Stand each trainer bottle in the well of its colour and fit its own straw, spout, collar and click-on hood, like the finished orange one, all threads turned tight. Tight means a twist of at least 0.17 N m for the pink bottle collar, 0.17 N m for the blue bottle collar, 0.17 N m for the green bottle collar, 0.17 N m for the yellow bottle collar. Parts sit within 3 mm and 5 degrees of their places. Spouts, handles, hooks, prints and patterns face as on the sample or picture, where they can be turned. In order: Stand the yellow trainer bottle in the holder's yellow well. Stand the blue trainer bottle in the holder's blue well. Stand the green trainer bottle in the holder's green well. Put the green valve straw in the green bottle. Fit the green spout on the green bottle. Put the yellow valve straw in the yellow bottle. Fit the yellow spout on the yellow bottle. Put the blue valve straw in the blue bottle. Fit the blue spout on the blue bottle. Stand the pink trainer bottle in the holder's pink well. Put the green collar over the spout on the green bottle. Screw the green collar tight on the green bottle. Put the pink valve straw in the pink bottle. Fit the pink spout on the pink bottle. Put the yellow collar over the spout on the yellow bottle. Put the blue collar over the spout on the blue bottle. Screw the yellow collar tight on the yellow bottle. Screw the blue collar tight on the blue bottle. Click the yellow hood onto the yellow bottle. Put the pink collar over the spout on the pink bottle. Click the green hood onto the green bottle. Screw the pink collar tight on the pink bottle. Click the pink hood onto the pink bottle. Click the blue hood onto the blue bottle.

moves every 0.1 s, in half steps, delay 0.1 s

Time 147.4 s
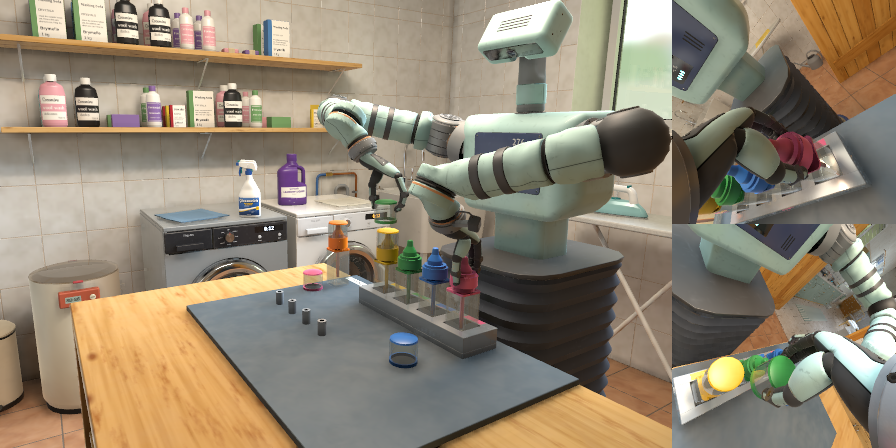C511 R533542509499600501587501450042t513513604i518567605m503568605e502489589 L562568470500600501418501443044t513490604i518433606m503434605e594503416

R555528476 L498500499499584502500
R533522487 L500498500500560500500t500482497i499511498m501507498
R517512494 L500496500498534499500t500493500i500504500m500503500
L500496500497516501500t500501500i500499500m500499500
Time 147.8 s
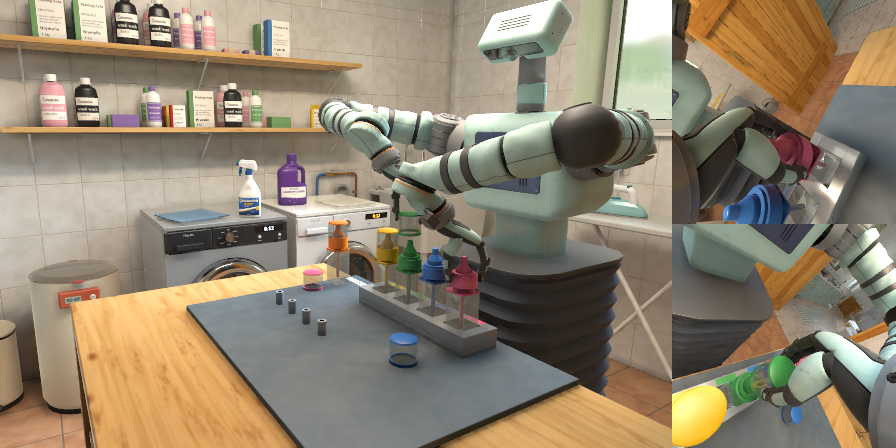C511 R541547505500600500587500450042t513513604i518567605m503568605e501491583 L561568470501600501401501488045t513491604i518433605m503433605e586502422

L502496501t500501500i500499500m500499500
Lt500501500i500498500m500498500
Lt500502500i500498500m500498500
Lt500505500i500495500m500495500
Lt499506500i500494500m500493500
